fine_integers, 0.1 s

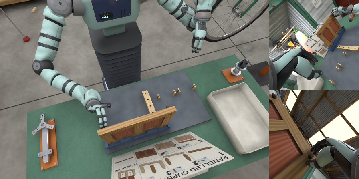R 639 -179 254, 100 1 0, -1 27 96, 26, tips 12 20 105, 20 59 105, 5 58 105. L 416 299 283, 18 -7 -98, -92 34 -20, 26, tips 13 -20 104, 20 -58 105, 6 -59 105. Base. Camera 814 -98 832, -44 12 -89, 29 96 -2
63924,-17925,25400,10001,13268,10116,2622,1244,1972,10458,2040,5864,10495,481,5844,10508,41584,29885,28325,-17321,24754,-2493,2552,1307,-2030,10425,1995,-5830,10520,554,-5854,10495,0,0,0

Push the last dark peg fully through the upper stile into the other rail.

63230,-17877,25385,10001,13267,10115,2719,1264,1942,10463,2043,5872,10493,478,5888,10500,41584,29896,28322,-17323,24756,-2502,2525,1296,-1967,10423,1995,-5815,10517,552,-5846,10494,-1,-5,-1
